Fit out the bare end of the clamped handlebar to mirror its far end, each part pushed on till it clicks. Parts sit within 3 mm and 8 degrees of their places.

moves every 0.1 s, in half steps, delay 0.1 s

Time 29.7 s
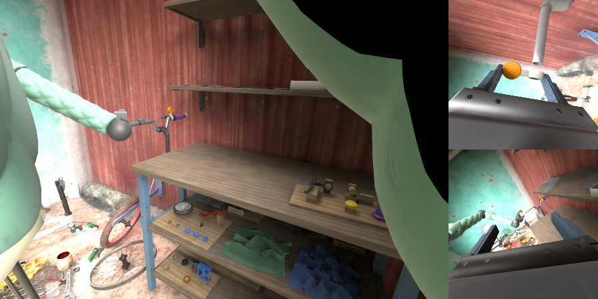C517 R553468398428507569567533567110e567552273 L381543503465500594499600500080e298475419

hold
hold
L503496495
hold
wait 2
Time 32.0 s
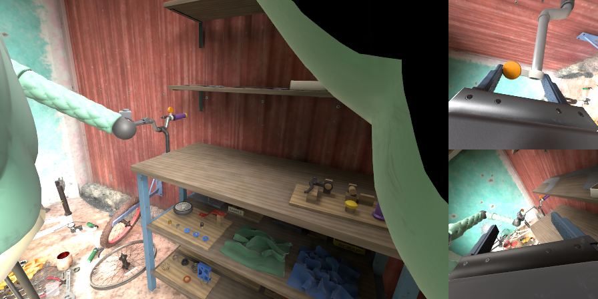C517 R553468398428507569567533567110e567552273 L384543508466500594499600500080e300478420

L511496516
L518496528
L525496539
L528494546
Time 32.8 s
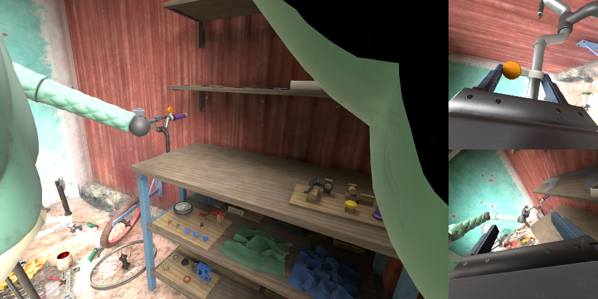C517 R553468398428507569567533567110e567552273 L394543526466500594499600500080e310489424

L525494539
L521494534
L517496525
L514494518
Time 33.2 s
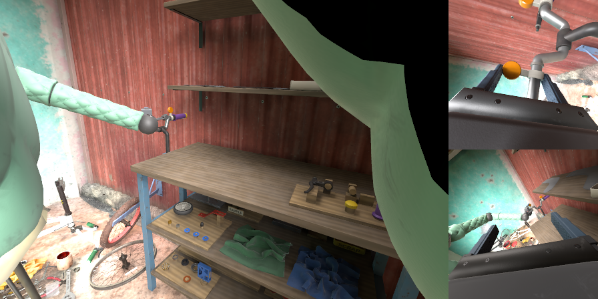C517 R553468398428507569567533567110e567552273 L399543534466500594499600500080e315494426

L512496515
L510494514
L511494516
L511496516
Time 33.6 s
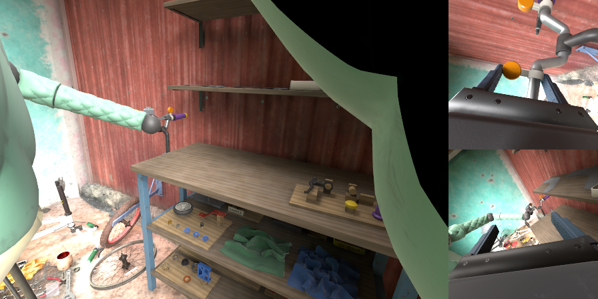C517 R553468397428507569567533567110e567552273 L400543535465500594499600500080e317496427

hold
L510494518
hold
hold
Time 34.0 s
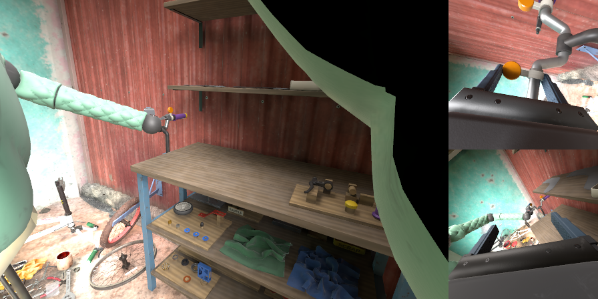C517 R553468398428507569567533567110e567552273 L400543535463500593499600500080e318497427

L510494514
L508494510
L505494503
L502494497
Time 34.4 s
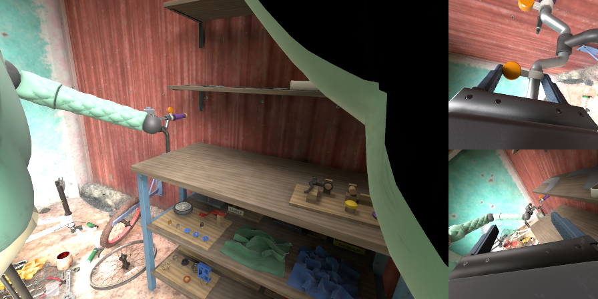C517 R553468398428507569567533567110e567552273 L400543535463500593499600500080e318496427

L501494494
L501494491
hold
hold
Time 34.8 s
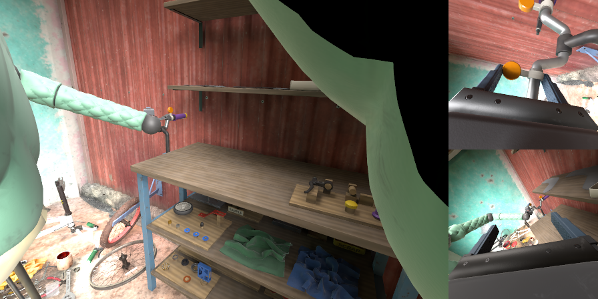C517 R554469398428507569567533567110e567552273 L400543535465499594500600501080e316495427

hold
hold
hold
L501494491497502501516
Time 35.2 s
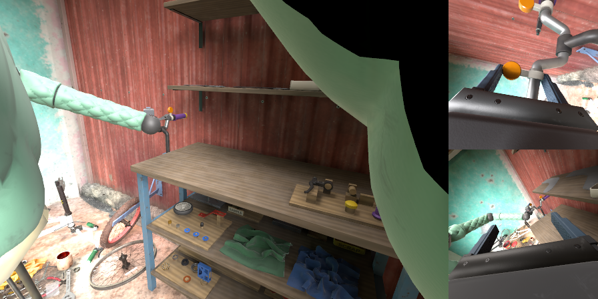C517 R554468398428507569567533567110e567552273 L400543535465499594500600501080e316495427

hold
hold
hold
L500498496
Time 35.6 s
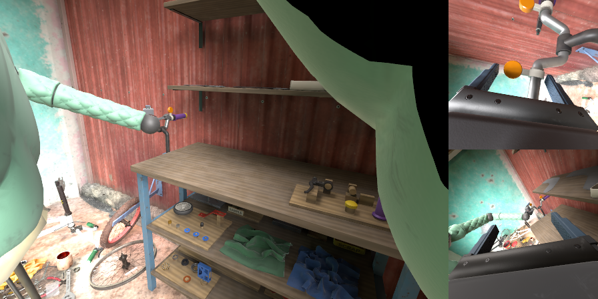C517 R553468397428507569567533567110e567552273 L400543534466500594500600500096e315494426

L501500494
L508498484
L519498469
L536500457499500497500
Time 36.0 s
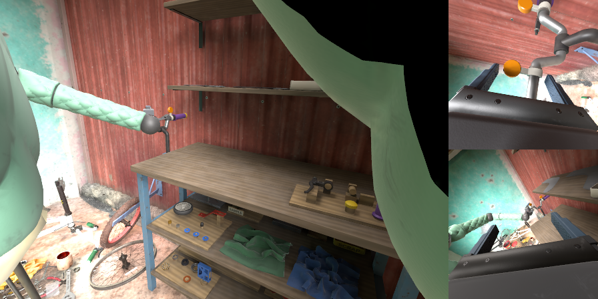C517 R553468398428507569567533567110e567552273 L402544531466500594500600500096e316495426

L553504446498500496500e532532508
L567508438496500495500e540538511
L576508434495500492500e546546510
L582508433494500491500e549550509
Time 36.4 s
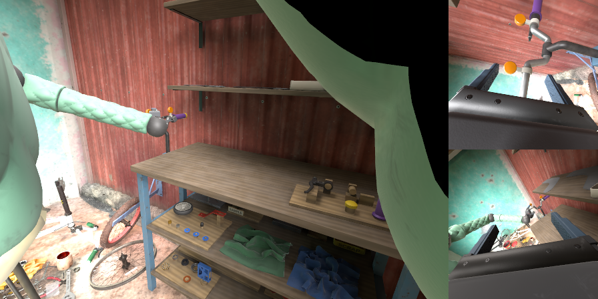C517 R554468398428507569567533567110e567552273 L413545521466504594503600497096e319499427

L586508433493502489500e554552508
L587506432491504488500e554550508
L583502434489504484500e553546505
L586500433486504482500e556548504
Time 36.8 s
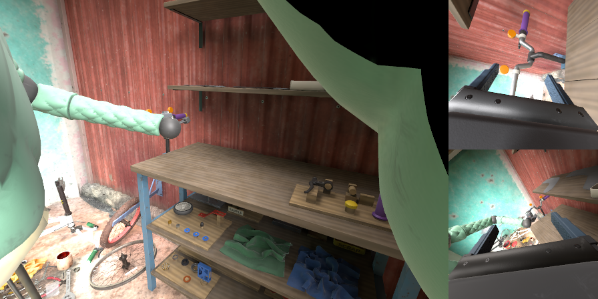C517 R553468398428507569567533567110e567552273 L434548505469514594513599489096e330510429

L588498434484504481500e559548504
L585498435485504479500e557546503
L585496435484506476500e558542501
L584496437483506475500e559544499
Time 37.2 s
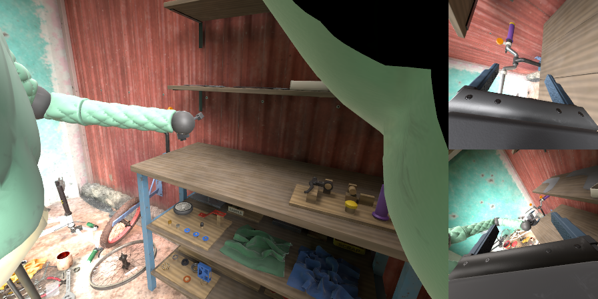C517 R554468398428507569567533567110e567552273 L453548491476530592528593477096e341518429

L585494435483504475500e562546499
L584496437481504477500
L586496438481504477500
L585500440481502477500
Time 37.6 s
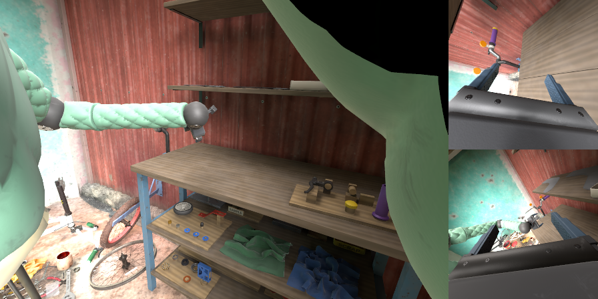C517 R553468398428507569567533567110e567552273 L472548478486546587543582463096e353528428

L586502438481500477500e580548489
L589502436481500477500e584546486
L590502438483498478500e586546483
L589506440485498479500
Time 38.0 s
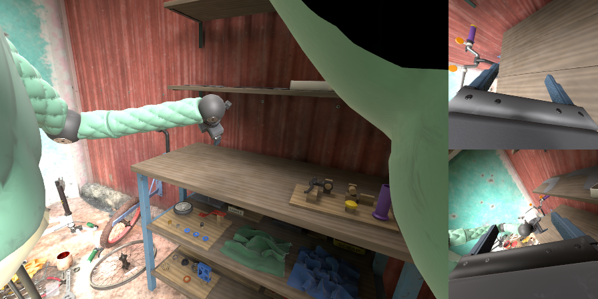C517 R554468398428507569567533567110e567552273 L491549465494560580557568453096e369538425

L592508439485496479500
L589510440484496481500
L592510439484496481500e594538469
L592512439486494482500e596534468
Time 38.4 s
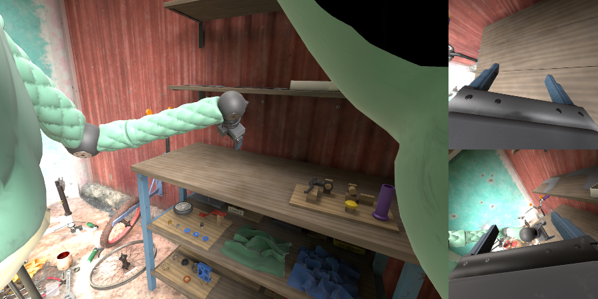C517 R554468398428507569567533567110e567552273 L511552453502569572567552448096e389548418

L591512441487494483500e594532462
L594516440484494483500e597532457
L589514444484494483500e593526456
L591516444486492484500e592524454
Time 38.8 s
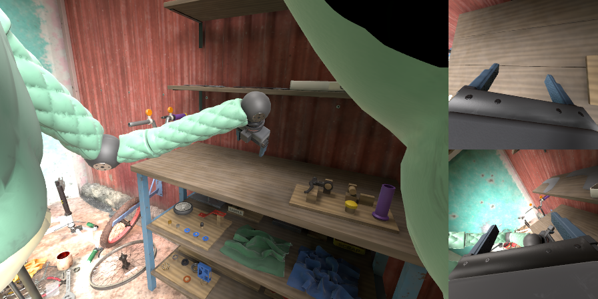C517 R554468398428507569567533567110e567552273 L531556440507576564576537447096e408554409

L591516444486492484500e592520451
L591516444486492484500e587516451
L590516445486494484500e586512450
L592518447486494484500e585508447
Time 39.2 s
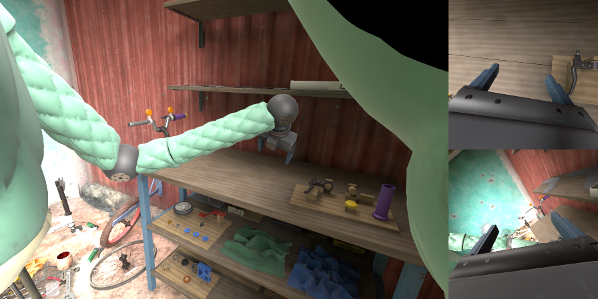C517 R554468397428507569567533567110e567552273 L552560428513582556582523448096e426558399

L589518447486492484500e581504449
L589518447486492484500
L584518451488494485500
L577518456490494486500
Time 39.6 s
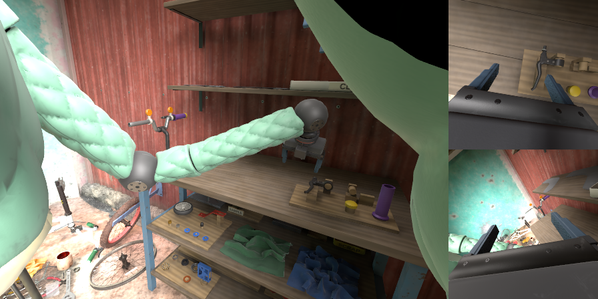C517 R554468397428507569567533567110e567552273 L572565417519585549587509452096e442559387

L561514467492496490500
L544508475494498491500
L528504485
L513502494498500496500
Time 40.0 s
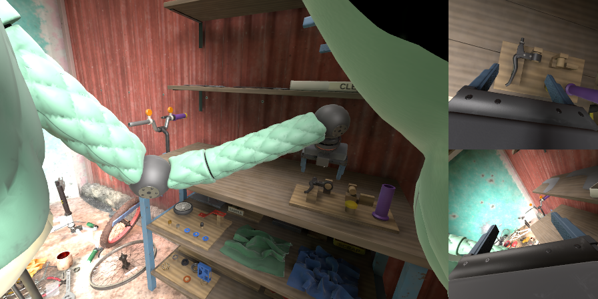C517 R554468397428507569567533567110e567552273 L583568411522586545589501454096e450559381

L505498496
hold
hold
hold
hold
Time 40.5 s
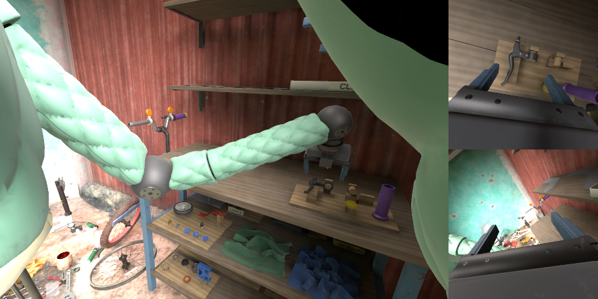C517 R554468397428507569567533567110e567552273 L584568411523587544589500454096e451559380

hold
L495498504
hold
hold
hold
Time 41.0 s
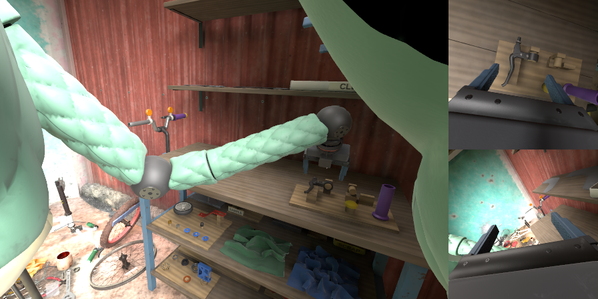C517 R554468397428507569567533567110e567552273 L583568411523587544589500454096e450559380

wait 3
L497498501
L498502503
L502510508
L505518515503500499500e509490508
L508526521e509488508
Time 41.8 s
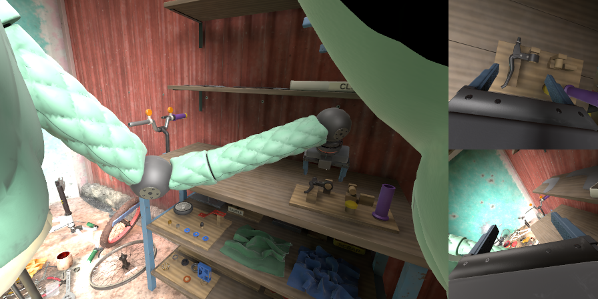C517 R554468397428507569567533567110e567552273 L584571413523586545589501454096e450559381

L510534525503500499500e511490505
L512536526503500499500
L510536525
L506526520
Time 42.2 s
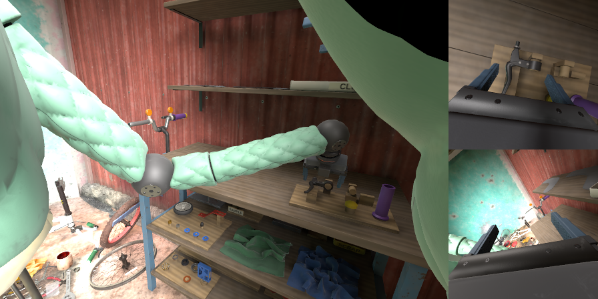C517 R554468397428507569567533567110e567552273 L587579419523586546589501454096e451558381

L503520514503500499500
L502510508
L501504503500500500500
hold
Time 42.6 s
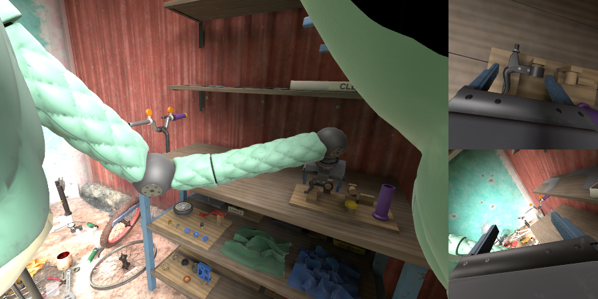C517 R554468397428507569567533567110e567552273 L588583421523585547589502454096e452557381

L497498501
L497498501500500500460
L497496501500500500460
L498496499500500500460
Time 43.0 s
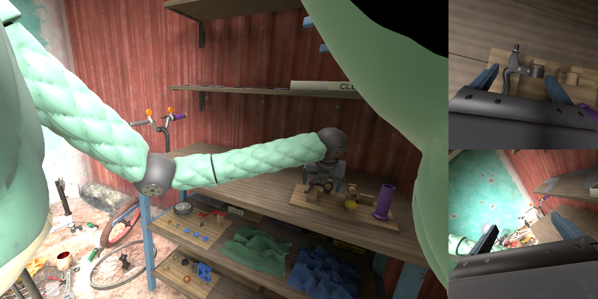C517 R554468397428507569567533567110e567552273 L588583421523585547589502454079e452557381

L497496498500500500460
L497496498500500500490
L497496498501500498490
L494496494501500498490
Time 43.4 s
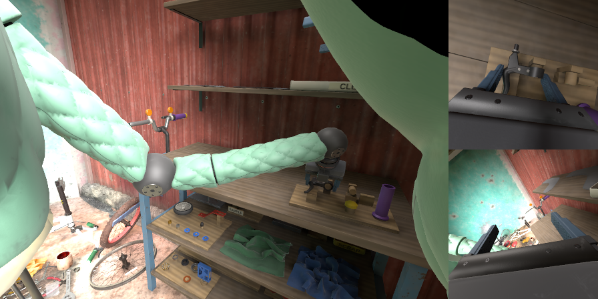C517 R554468397428507569567533567110e567552273 L588583421523585547589502454078e452558381

L490496489
L489496484
L488496481
L487498480
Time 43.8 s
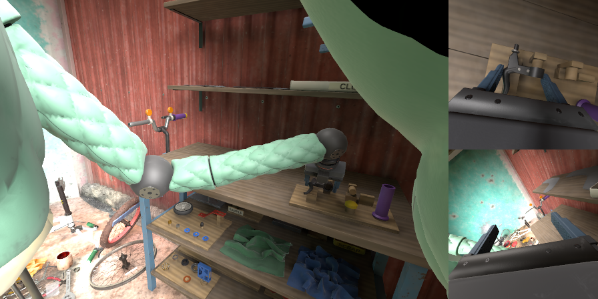C517 R554468397428507569567533567110e567552273 L587583418523585547589502454078e450559380

L487498480
L487496483
L491496488
L495496492
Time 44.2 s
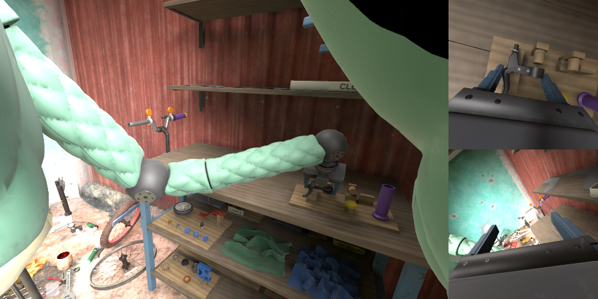C517 R554468397428507569567533567110e567552273 L585583414523585548589502454078e448561379

hold
hold
hold
L493494500
L487492502
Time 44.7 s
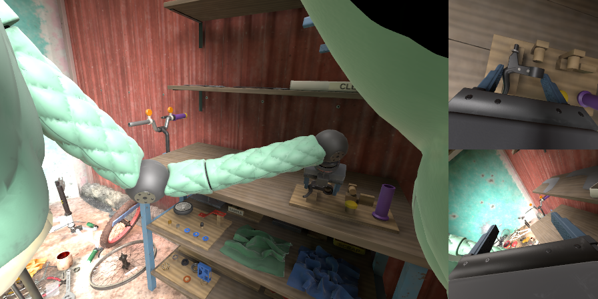C517 R554468397428507569567533567110e567552273 L584583414523585547589502454078e448561379

L478486505e494496513
L467480508498500499500
L456474510
L449472511497500498500
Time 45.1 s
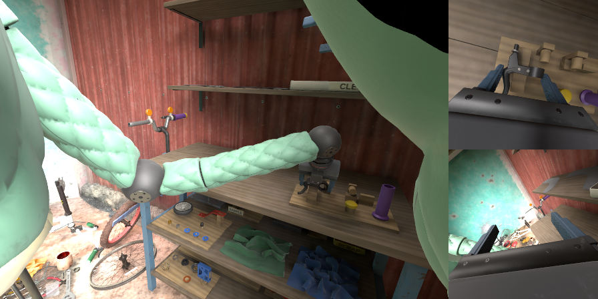C517 R554468397428507569567533567110e567552273 L578579415524585547589501454078e442563381

L443470516497500498500
L433472520495500497500
L419478525492500495500e437512522
L407482532490500494500
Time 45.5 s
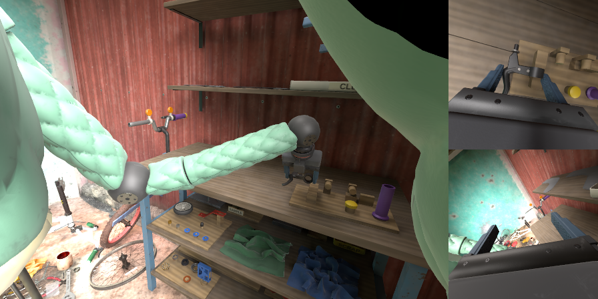C517 R554468397428507569567533567110e567552273 L564574419526586543588496453078e430566385

L400490539487500494500
L402498540484500495500
L399500541481500493500
L400498539482500491500e415510511
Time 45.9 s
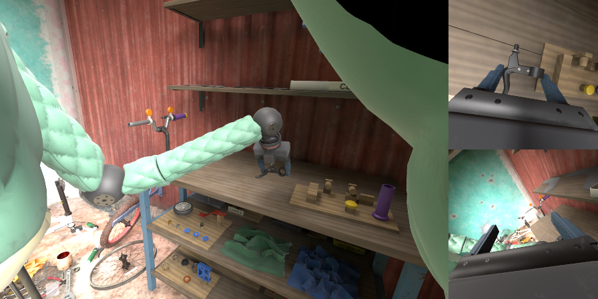C517 R554468397428507569567533567110e567552273 L542573428531589532588486454078e410570387

L403494539482500491500e417506512
L402492540480500490500
L399490541480500490500
L399490538482500491500
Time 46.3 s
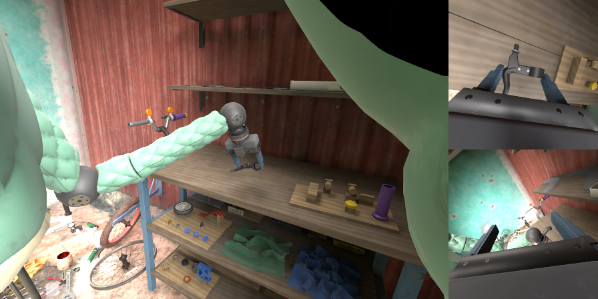C517 R554468398428507569567533567110e567552273 L521572437538591519586473457078e391572388

L400488537484500492500
L399488538484502492500
L398490540485502493500
L399490538487500494500
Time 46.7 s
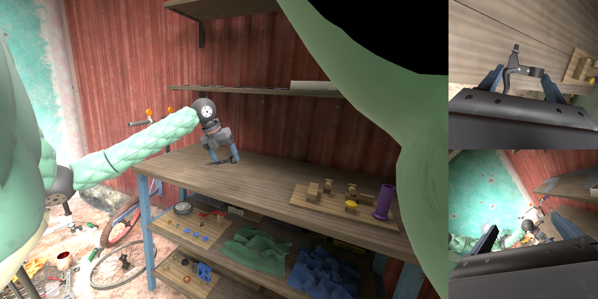C517 R554468398428507569567533567110e567552273 L500570445543590508584463460078e373571388

L399490538490500496500
L401492538494500499500
L396492542
L400494539
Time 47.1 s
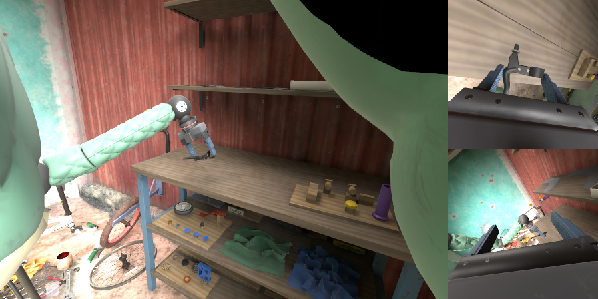C517 R553468398428507569567533567110e567552273 L480569453545589503583459462078e359568387

L399494541502502504500
L398494540506502506500
L396496542507500507500
L395498541509500508500
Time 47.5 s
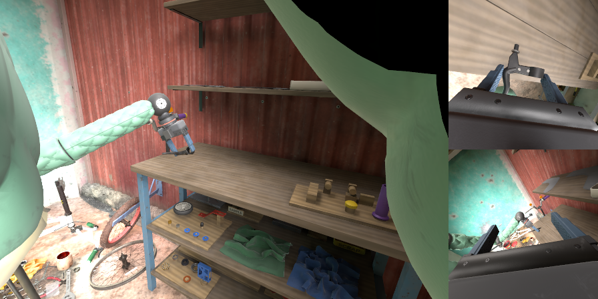C517 R553468398428507569567533567110e567552273 L455569464542590506584463460078e338561387

L396498542513500510500e438470494
L399498541515500509500
L399498541515498509500
L398496543516498512500
